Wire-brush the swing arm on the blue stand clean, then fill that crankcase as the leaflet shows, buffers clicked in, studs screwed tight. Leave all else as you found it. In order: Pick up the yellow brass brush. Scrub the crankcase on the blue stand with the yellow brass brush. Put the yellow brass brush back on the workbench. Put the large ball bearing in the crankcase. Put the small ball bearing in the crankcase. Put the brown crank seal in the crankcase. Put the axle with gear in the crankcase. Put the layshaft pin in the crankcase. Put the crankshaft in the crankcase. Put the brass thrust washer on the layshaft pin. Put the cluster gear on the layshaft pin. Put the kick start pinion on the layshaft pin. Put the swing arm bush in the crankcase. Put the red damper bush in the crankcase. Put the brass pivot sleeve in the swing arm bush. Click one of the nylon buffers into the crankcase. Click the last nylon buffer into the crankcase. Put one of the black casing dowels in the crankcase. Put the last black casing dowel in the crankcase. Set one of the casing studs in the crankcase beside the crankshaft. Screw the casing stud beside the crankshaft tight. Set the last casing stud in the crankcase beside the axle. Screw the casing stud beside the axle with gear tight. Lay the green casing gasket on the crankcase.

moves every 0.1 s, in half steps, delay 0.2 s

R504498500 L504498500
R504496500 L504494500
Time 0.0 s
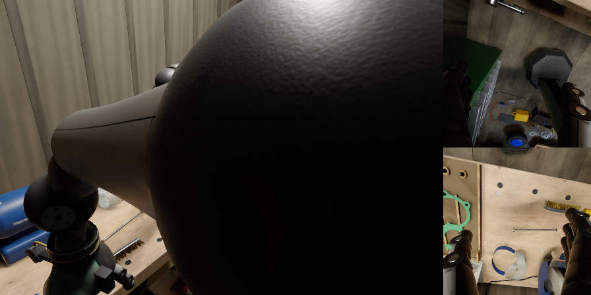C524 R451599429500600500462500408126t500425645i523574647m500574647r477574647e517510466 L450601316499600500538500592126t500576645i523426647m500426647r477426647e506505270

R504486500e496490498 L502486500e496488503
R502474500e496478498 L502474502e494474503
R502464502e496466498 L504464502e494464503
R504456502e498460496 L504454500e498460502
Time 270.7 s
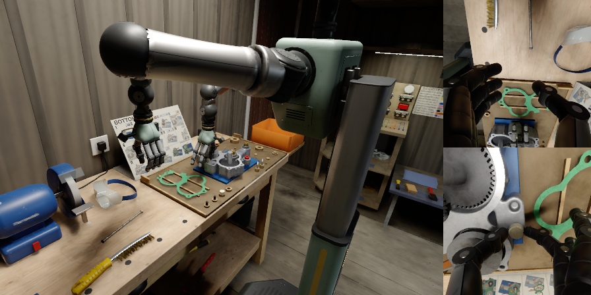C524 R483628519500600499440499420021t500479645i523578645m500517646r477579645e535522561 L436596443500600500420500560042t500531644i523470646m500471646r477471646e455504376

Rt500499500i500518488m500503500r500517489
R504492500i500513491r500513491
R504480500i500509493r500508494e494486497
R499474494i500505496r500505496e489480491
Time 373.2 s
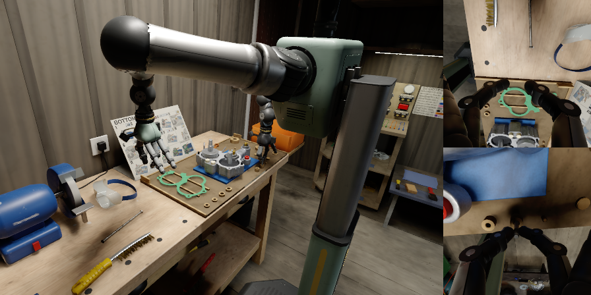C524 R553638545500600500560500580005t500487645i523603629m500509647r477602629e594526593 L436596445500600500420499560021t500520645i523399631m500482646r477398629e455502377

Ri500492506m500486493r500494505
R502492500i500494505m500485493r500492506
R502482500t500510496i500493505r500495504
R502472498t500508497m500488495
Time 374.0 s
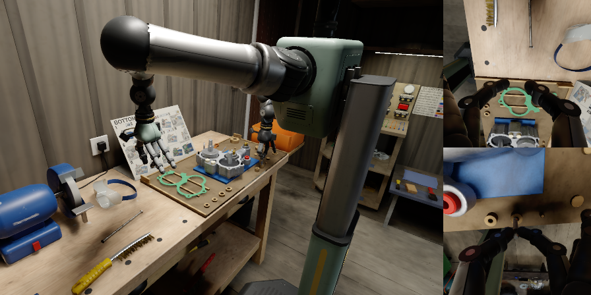C524 R553633545500600500560500580003t500487644i523589640m500507646r477590639e595523594 L436596445500600500420499560021t500520645i523399631m500482646r477398629e455502377

R444448449r500500499e407470483
R435448442r500498501e390464473
R431450437502498500500t500505498m500492497r500495503e393466465
R431458435t500506498i500498501m500491496r500493504
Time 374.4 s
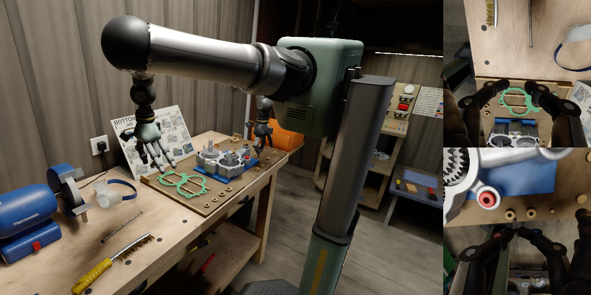C524 R543621536500600500560500580003t500487645i523584642m500508647r477590639e577516590 L436596445500600500420499560021t500520645i523399631m500482646r477398629e455502377

R431468435500500500500t500507497i500497502m500490495
R429476435i500496502r500494503e404464442
R429484435i500496502r500495502e411464437
R433492439t500505498i500498501m500492497e425484439
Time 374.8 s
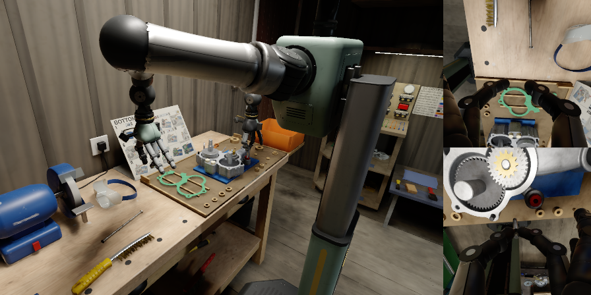C524 R529613524500600500560500580003t500487645i523582643m500508646r477584642e560513583 L436596444500600500420500560021t500520645i523399631m500482646r477398629e455501377

R440498444t500504499i500501499m500493498r500499500e440504446
R453504458i500503498r500503499e455508456
R467514470i500504498m500492497e466518464
R480522481r500504499e477518475
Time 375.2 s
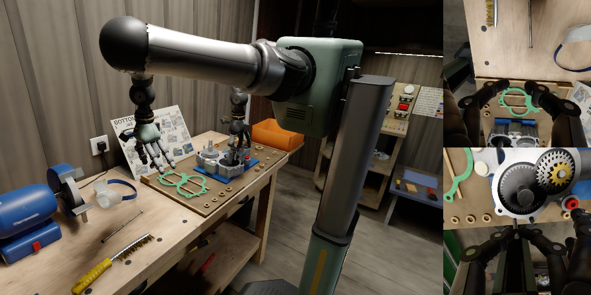C524 R514611510500600500560500580003t500488644i523579644m500508647r477579644e543508569 L436596444500600500420499560021t500520645i523399631m500482646r477398629e455502377

R493528491e488524486
R500522498
R504510500i500501500r500501499
Rr500502498
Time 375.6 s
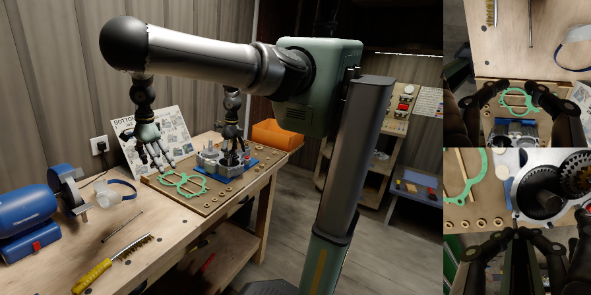C524 R508616505501600500560500580003t500487645i523583642m500508647r477584643e537512564 L436596444500600500420499560021t500520645i523399631m500482646r477398629e455501377

hold
Rr500500499
hold
Ri500501499r500499501
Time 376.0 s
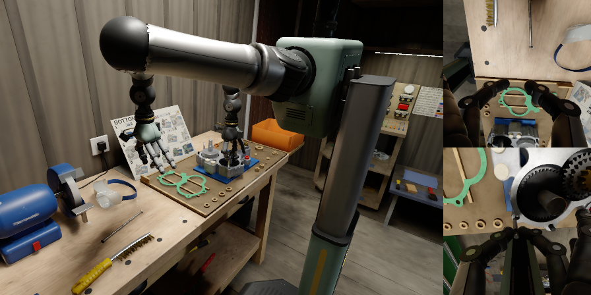C524 R508617505500600500560500580003t500487645i523585642m500508647r477585641e538513564 L436596444500600500420499560021t500520645i523399631m500482646r477398629e455502377

R504498500
hold
Ri500499500
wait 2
R504500500502500498500
R504502502507500495500
R504504502509500493500
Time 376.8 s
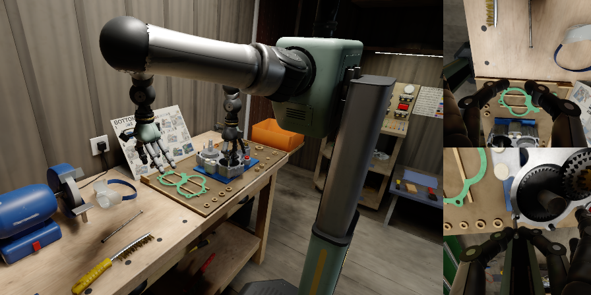C524 R508617505500600500560500580003t500487645i523584642m500508647r477584642e538513564 L436596444500600500420499560021t500520645i523399631m500482646r477398629e455502377

R502506502507500495500
R502506500502500496500
R504508500
R506508501
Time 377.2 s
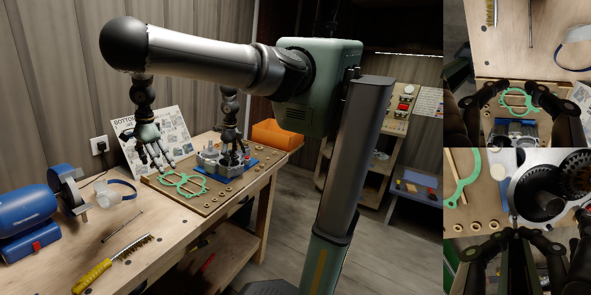C524 R508619505505600505560493580003t500487645i523584642m500508647r477584642e534513561 L436596444500600500420499560021t500520645i523399631m500482646r477398629e455502377

R504508500
R502506500
Rt500505498
R504498500t500507497i500498501m500490495r500498501
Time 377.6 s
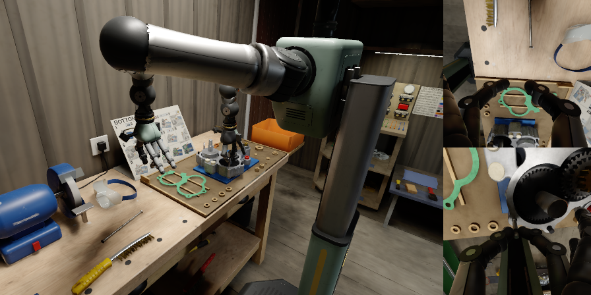C524 R509621506505600505560493580003t500487645i523584642m500508647r477584642e534514560 L436596445500600500420500560021t500520645i523399631m500482646r477398629e455502377

Ri500497502m500489495r500496502
Ri500496502
Ri500496502r500496502
Rr500497501
hold
R504500498500504500500t500505498i500498501m500493497r500498501
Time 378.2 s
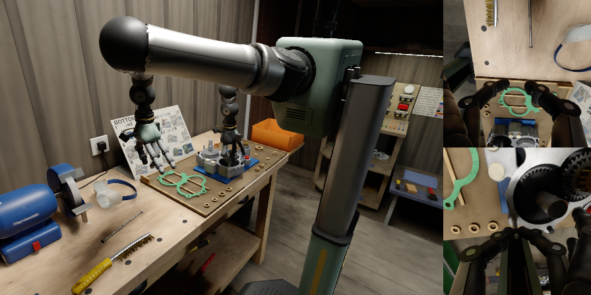C524 R509620506505600505560493580002t500487645i523580644m500507647r477580644e534514560 L436596444500600500420500560021t500520645i523399631m500482646r477398629e455502377

R504500498502538500500i500501500r500502499
R506498499502580500500i500503499r500503499e502498504
R506500501500600500500t500506498i500502499m500490496r500502499e507498511
R506500499500602502500t500507497i500499500m500489495r500499500
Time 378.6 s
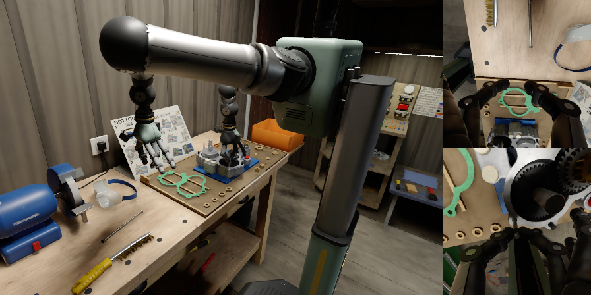C524 R509621505506600504575492566003t500488645i523579645m500508647r477579644e534515560 L436596444500600500420499560021t500520645i523399631m500482646r477398629e455502377

R506500499500602502500t500508497m500487494
R504500498500602500500t500509496i500498501m500486493r500498501e512516516
R504500498500604500500t500510496m500485493e507500511
R504500497502602500500
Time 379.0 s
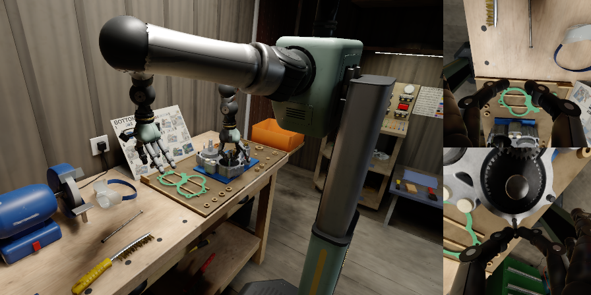C524 R509621505507600498600493495002t500487645i523579644m500507646r477579644e537517564 L436596445500600500420500560021t500520645i523399631m500482646r477398629e455501377

R504498497502602500500
R504500497500602500500i500499500
R502500496500602502500e518526516
R502500496500604502500e513514512
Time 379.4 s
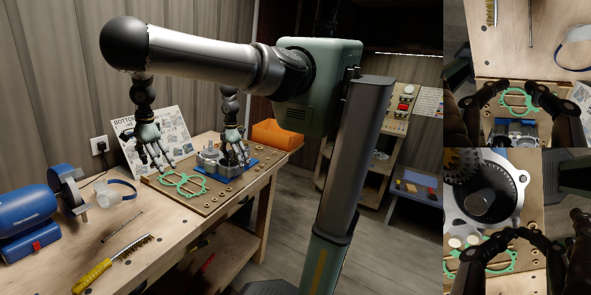C524 R509621505504600494560493421002t500487645i523578645m500507646r477578645e541521568 L436596444500600500420499560021t500520645i523399631m500482646r477398629e455501377

R502500496500602500500e503494504
R502498496500604500500
R500500498502604500500
R502500498500602502500e498500496
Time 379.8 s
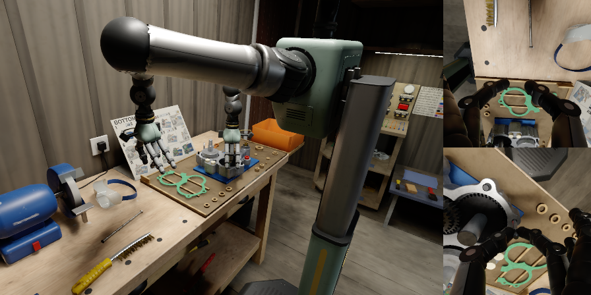C524 R509621505499600493496493400002t500487645i523577645m500507646r477578645e543522569 L436596445500600500420499560021t500520645i523399631m500482646r477398629e455502377

R502500498500602502500e495488495
R500500498500604500500e489488491
R502498500500602500500e487488488
R502500500502604500500
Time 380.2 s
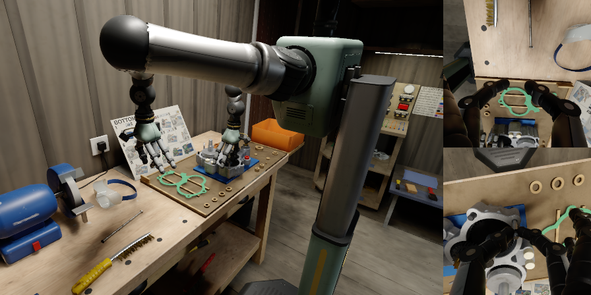C524 R509621505494600496421493439002t500487645i523577645m500507646r477578645e542522569 L436596444500600500420500560021t500520645i523399631m500482646r477398629e455502377

R502500500502604500500e484500482
R502500502502598502500e484486484
R502500502500564502500
R504498500500524500500
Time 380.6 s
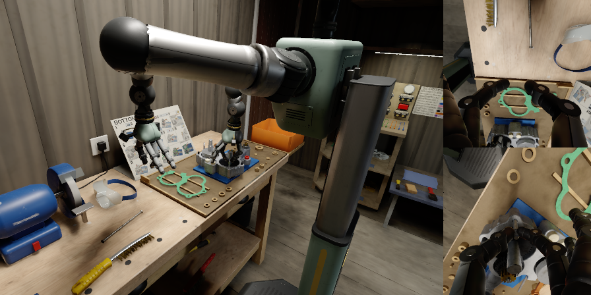C524 R508621505493600501400493501002t500488645i523577645m500507646r477578645e540521567 L436596444500600501420499560021t500520645i523399631m500482646r477398629e455502377

Rt500509496m500488495r500499500
Rt500508497m500489496
Rt500506497m500491496
R502500500t500502499m500496498r500501500
Rt500499500m500500499
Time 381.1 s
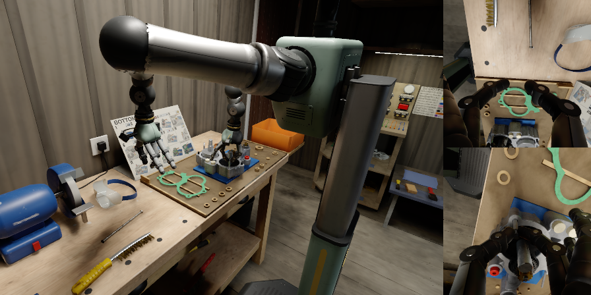C524 R508621505493600503402493520002t500488644i523577645m500508647r477577645e538520565 L436596444500600500420500560021t500520645i523399631m500482646r477398629e455501377

hold
Rt500499500m500501500
Rt500499500
Rt500497500i500502499m500503500r500501499
Rt500493500i500508496m500509500r500508496
Rt500492500i500516491m500508500r500514492
R504498500t500495500i500515491r500516490
R504498500500496500500t500499500i500512492r500515490
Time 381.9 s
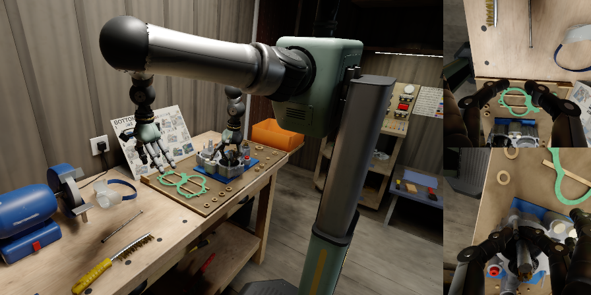C524 R508621505494600503402493520010t500484645i523580644m500512646r477580644e538520565 L436596444500600500420499560021t500520645i523399631m500482646r477398629e455501377

R504498500500462498500t500501500i500509494r500511492
R504498502501420494500r500508494e496480498 Le498502504
R502496502503398492500i500505496
R502496500501396492500i500504497
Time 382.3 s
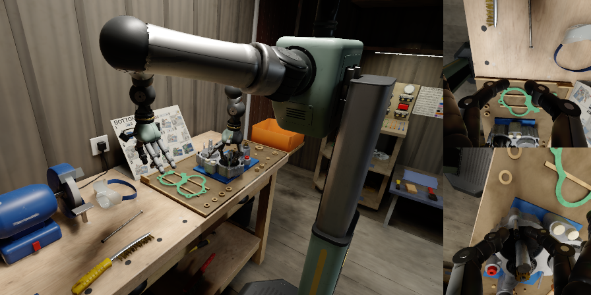C524 R509621505494600502401494509020t500480645i523596634m500518647r477598633e538520565 L436596444500600500420499560021t500520645i523399631m500482646r477398629e455501377

R504496500499396494500e495472493
R506496503499394494500
R504496502498396496500
R504500500498398498500
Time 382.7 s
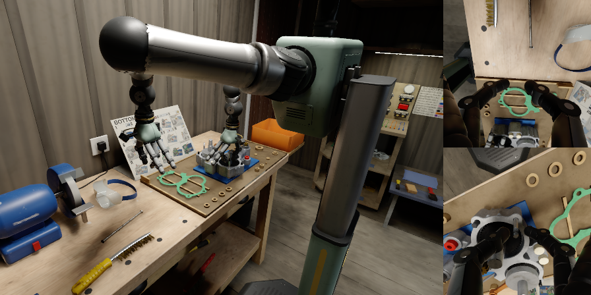C524 R509620505498600500423499437020t500480645i523602629m500518647r477602629e537514564 L436596444500600500420500560021t500520645i523399631m500482646r477398629e455502377

R502498500500396500500e492472487
R504498500500394500500
R504498500500394500500
R504498500498394500500e494474485
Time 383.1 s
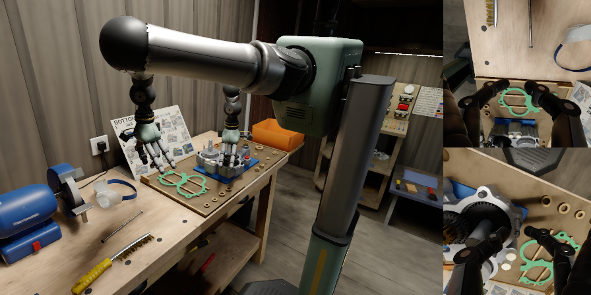C524 R509620505500600500490500400020t500480645i523602629m500518647r477602629e536508561 L436596444500600500420500560021t500520645i523399631m500482646r477398629e455502377

R504498500498398500500
R502498502500394500500
R504498502500394500500e492474481
R504498500498396500500
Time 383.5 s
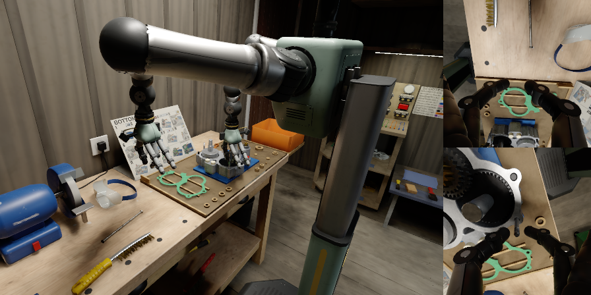C524 R509620505500600500564500423020t500480645i523602629m500518647r477602629e534502559 L436596444500600500420500560021t500520645i523399631m500482646r477398629e455502377

R502498500498396500500e492474479
R502500500500396500500
R502498500500394500500
R504498500498394500500e493474473
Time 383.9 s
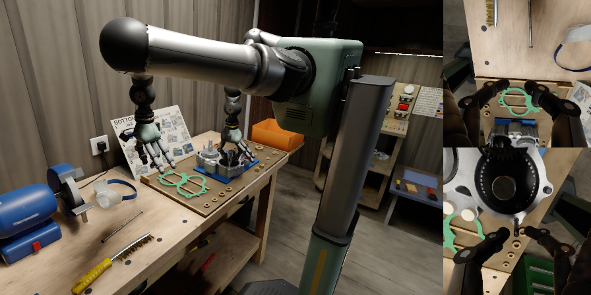C524 R509620505500600500600500491020t500480645i523602629m500518647r477602629e533497554 L436596444500600500420499560021t500520645i523399631m500482646r477398629e455502377

R502498502498398500500e498484486
R502498502500394500500e498498496
R504498500500396500500e500504504
R504500500498394500500e500504502
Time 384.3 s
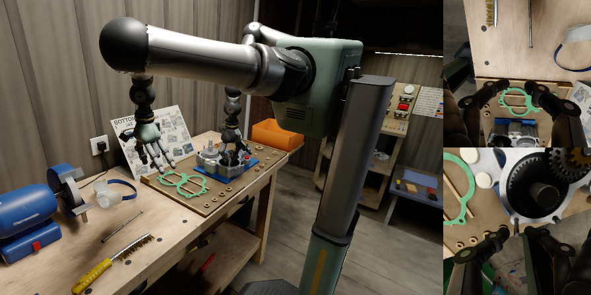C524 R509620505500600500576500565020t500480645i523602629m500518647r477602629e531491550 L436596444500600500420499560021t500520645i523399631m500482646r477398629e455502377

R504500500498394500500e498498496
R502498502500396500500e500502500
R502498500500396500500
R502498500498394500500
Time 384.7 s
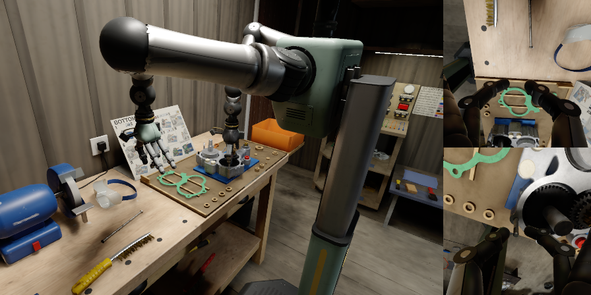C524 R509620505500600500497500600020t500480645i523602629m500518647r477602629e531491550 L436596445500600500420500560021t500520645i523399631m500482646r477398629e455502377

R502498500498394500500
R504498500500400500500
R504498500500434500500
R504498500500476500500
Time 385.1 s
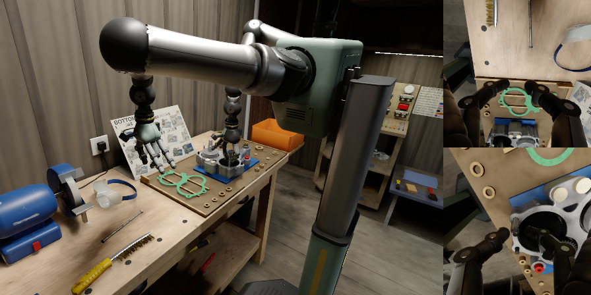C524 R509620505500600500427500569020t500480645i523602629m500518647r477602629e530487546 L436596444500600500420499560021t500520645i523399631m500482646r477398629e455502377

hold
hold
Rt500506500m500496500
Rt500507500m500492497
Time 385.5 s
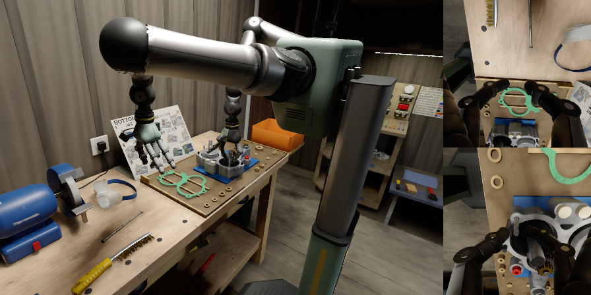C524 R509620505500600500415500553020t500480645i523602629m500518647r477602629e530487545 L436596444500600500420499560021t500520645i523399631m500482646r477398629e455502377

R502498500t500507500
Rt500508499m500492497
Rt500508499m500493497
Rt500509498m500493497
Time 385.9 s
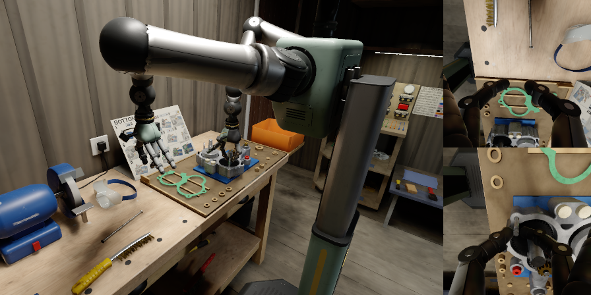C524 R509620505500600500415500553007t500486645i523602629m500511644r477602629e530487545 L436596444500600500420499560021t500520645i523399631m500482646r477398629e455502377

Rt500510498m500493497
Rt500511496
Rt500512495
Rt500514493
hold
R500500502t500514493
R500500502500506502500
R500500502500544502500
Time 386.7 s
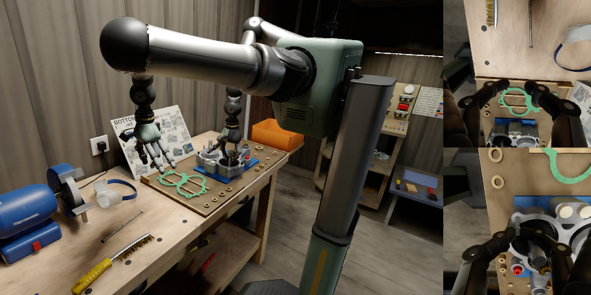C524 R509620505500600500415500553002t500490645i523602629m500510644r477602629e530487545 L436596444500600500420499560021t500520645i523399631m500482646r477398629e455502377

R500500502502584500500
R498500504502600500500
R500500504502604502500
R500500504502606502500e505524523
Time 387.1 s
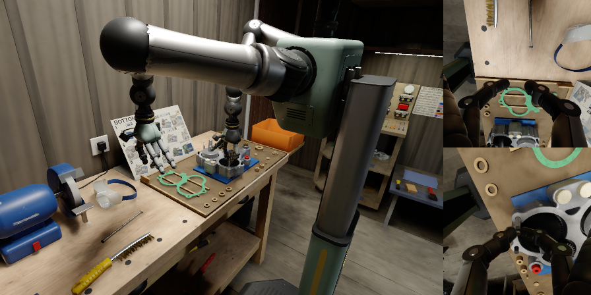C524 R509620505500600500444500583002t500491644i523602629m500511644r477602629e531489547 L436596444500600500420499560021t500520645i523399631m500482646r477398629e455502377

R500500504502608500500
R502500504502608500500
R501500506502606502500
R503500506502608502500e508526521
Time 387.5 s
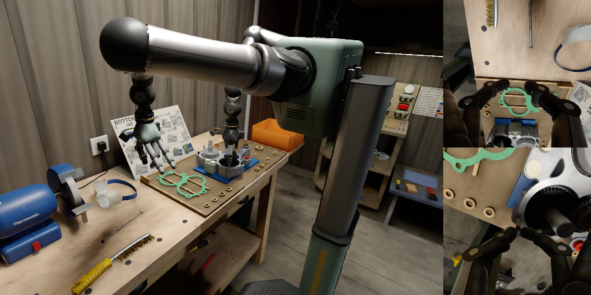C524 R509620504500600500528500596002t500491644i523602629m500511644r477602629e532496554 L436596444500600501420499560021t500520645i523399631m500482646r477398629e455502377

R503500506502608500500
R505500505500608500500
R505500505500604500500
R507500505502604500500e506524515
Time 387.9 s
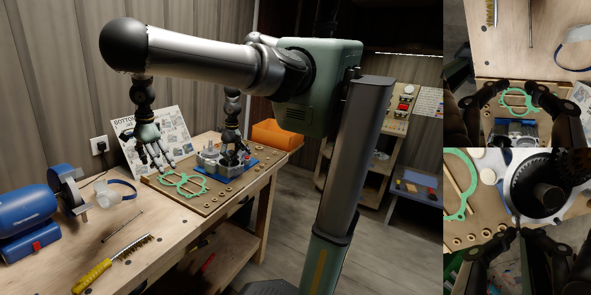C524 R508620505500600500583500555002t500491644i523602629m500511644r477602629e533501557 L436596444500600501420499560021t500520645i523399631m500482646r477398629e455502377

R508500503502606500500e503522508
R508500503502608500500e505526511
R508502501502606498500e505530511
R508500501500606500500e507526511
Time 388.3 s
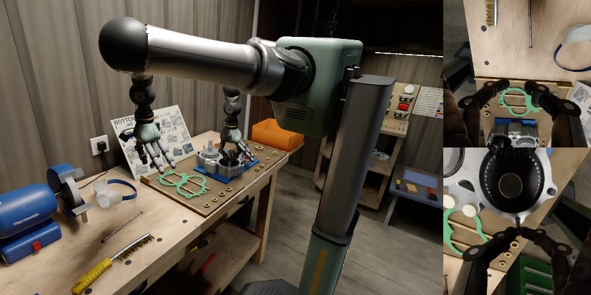C524 R508620505500600500598500480002t500491644i523602629m500511644r477602629e535506561 L436596444500600500420500560021t500520645i523399631m500482646r477398629e455502377

R510500499500604500500
R510502499500604500500
R508500497500604500500
R508500497500608500500
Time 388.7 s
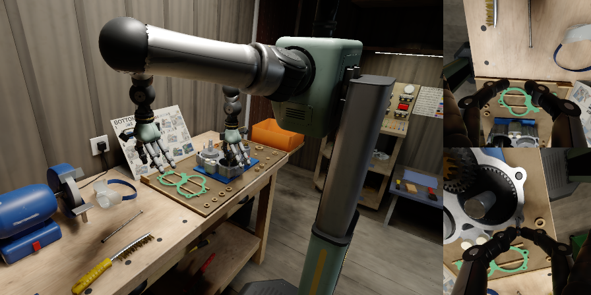C524 R508620505500600500555500416002t500491644i523602629m500511644r477602629e537512563 L436596445500600500420500560021t500520645i523399631m500482646r477398629e455502377

R507500495500608498500e502522502
R507500495500606498500
R507500495500604500500e498504498
R505500495500604500500e497500496
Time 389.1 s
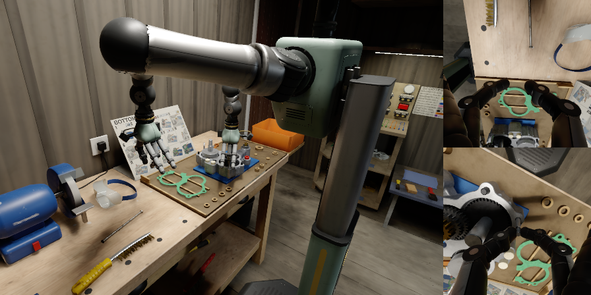C524 R509620506500600500478500403002t500491644i523602629m500511644r477602629e538517565 L436596445500600500420500560021t500520645i523399631m500482646r477398629e455502377

R505500495500606500500
R503500494500606502500e497500496
R503500494500608502500e493492493
R500500496500604500500
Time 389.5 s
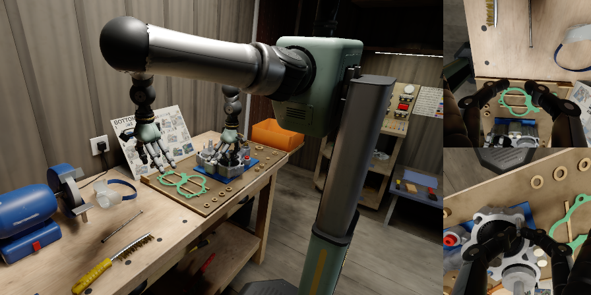C524 R509620506500600500410500456002t500491644i523602629m500511644r477602629e538518565 L436596445500600500420500560021t500520645i523399631m500482646r477398629e455502377

R500500496500598500500
R500500496500562500500
R500500498500524502500
hold
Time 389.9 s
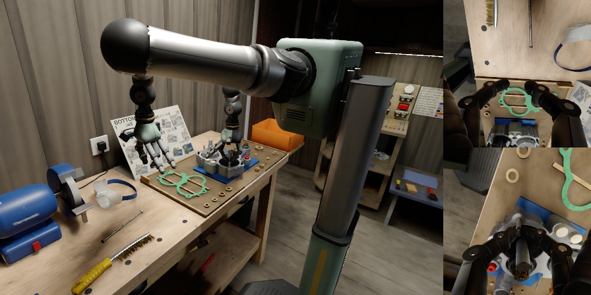C524 R509620505500600500401500516002t500492644i523602629m500512644r477602629e539520566 L436596444500600501420499560021t500520645i523399631m500482646r477398629e455502377

hold
Rt500509496m500493498
R498500498500492500500t500503498m500498499
R498500498500456500500t500499500m500501500e495490493
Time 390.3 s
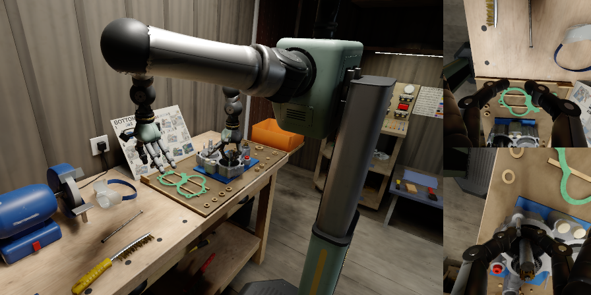C524 R509620505500600500402500521002t500492644i523602629m500512644r477602629e539521566 L436596444500600500420499560021t500520645i523399631m500482646r477398629e455502377

R500500498498418500500
R500500498498398500500m500501500e493478493
R502500500500394500500t500500499m500502500
R502498502500394500500t500498499m500503500e493474493
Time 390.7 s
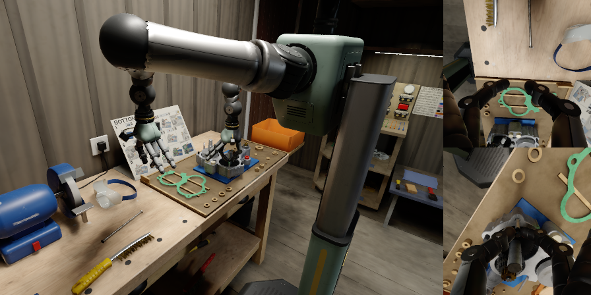C524 R509621505500600500402500480006t500489645i523602629m500512644r477602629e538519565 L436596444500600500420500560021t500520645i523399631m500482646r477398629e454501377

R502498502498394500500t500498499
R502498500498396500500t500498499m500501500e495472493
R502498500500396500500m500499500
R504498500500394500500m500498500
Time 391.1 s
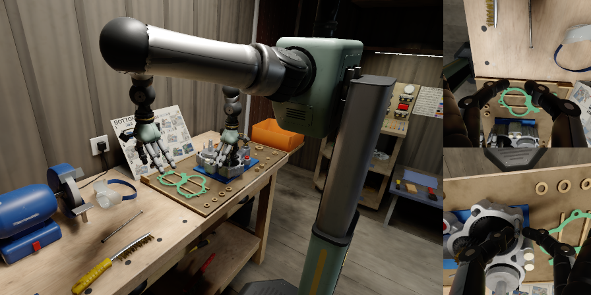C524 R509621505500600500446500416011t500487644i523602629m500515644r477602629e537514564 L436596444500600500420499560021t500520645i523399631m500482646r477398629e455502377

R506498501498396500500e494474487
R504498500498396500500t500496501m500501501
R504498502500396500500
R504498502500396500500t500496501m500503502e492474483
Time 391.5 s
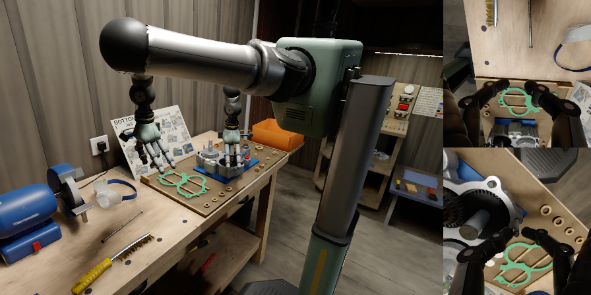C524 R509621505500600500523500403010t500486644i523602629m500513644r477602629e535508561 L436596444500600500420499560021t500520645i523399631m500482646r477398629e455502377

R504498500500396500500
R502498500500394500500m500502501
R502498500498396500500e494472483
R504500502498396498500t500499500m500501500
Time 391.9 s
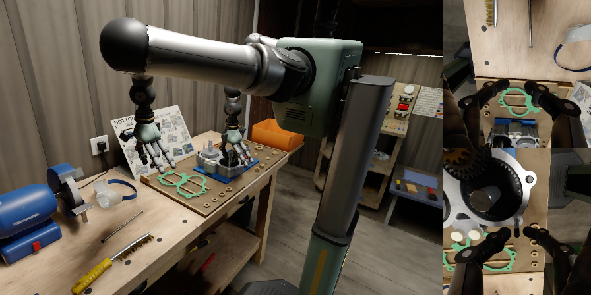C524 R509620505500600500590500456017t500482645i523602629m500516646r477602629e533501557 L436596444500600500420500560021t500520645i523399631m500482646r477398629e455502377

R502498502500394500500
R502498500500396500500e492474479
R504498500498398500500
R502498500498394500500
